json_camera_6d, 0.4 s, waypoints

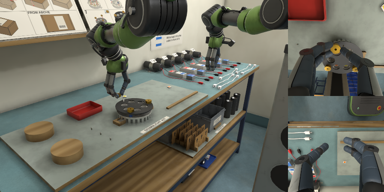R 327 -143 1067, 0 93 38, -58 30 -75, 36, tips 0 -27 146, 12 26 147, -12 26 147. L -103 -12 892, -3 93 36, 70 -24 67, 16, tips 0 18 145, 12 -15 147, -12 -14 146. Base. Camera 425, 0 -93 -38
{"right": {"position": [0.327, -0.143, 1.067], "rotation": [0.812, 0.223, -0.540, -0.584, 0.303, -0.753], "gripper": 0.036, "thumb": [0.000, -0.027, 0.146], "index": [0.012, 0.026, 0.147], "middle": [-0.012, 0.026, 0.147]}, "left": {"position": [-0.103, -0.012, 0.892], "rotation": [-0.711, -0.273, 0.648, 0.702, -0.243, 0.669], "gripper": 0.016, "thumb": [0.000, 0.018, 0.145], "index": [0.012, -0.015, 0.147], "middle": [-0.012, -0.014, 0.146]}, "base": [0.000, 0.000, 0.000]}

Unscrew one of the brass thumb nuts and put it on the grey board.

{"right": {"position": [0.327, -0.143, 1.067], "rotation": [0.812, 0.224, -0.539, -0.584, 0.303, -0.753], "gripper": 0.036, "thumb": [0.000, -0.027, 0.146], "index": [0.012, 0.026, 0.147], "middle": [-0.012, 0.026, 0.147]}, "left": {"position": [-0.126, -0.007, 0.876], "rotation": [0.120, -0.371, 0.921, 0.993, 0.063, -0.105], "gripper": 0.000, "thumb": [0.000, 0.009, 0.141], "index": [0.012, -0.005, 0.143], "middle": [-0.012, -0.007, 0.143]}, "base": [0.000, 0.000, 0.000]}
